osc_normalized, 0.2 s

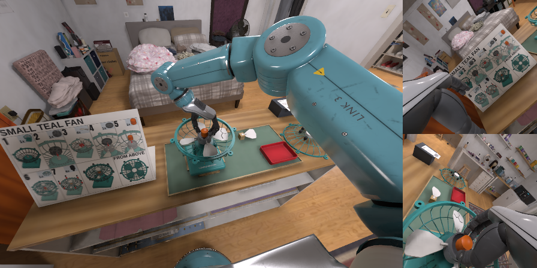R 510 -121 194, -1 -1 -100, -46 -89 1, 32, tips 15 23 124, 23 70 125, 6 70 125. L 300 427 317, 0 0 -100, -100 0 0, 96, tips 15 12 123, 21 -106 124, 4 -106 125. Base. Head -14 46. Camera 160 -20 548, 68 -17 -72, -25 -97 0

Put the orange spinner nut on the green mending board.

[0.000, 0.000, 0.000, 0.013, -0.003, 0.232, 0.73, 0.000, 0.063, 0.000, 0.000, -0.063, 0.000, 0.000, -0.059, 0.000, 0.000, 0.000, 0.000, 0.000, 0.000, 0.000, -1.00, 0.000, 0.000, 0.000, 0.000, 0.000, 0.000, 0.000, 0.000, 0.000, 0.000, 0.000, 0.000, 0.000, 0.000]
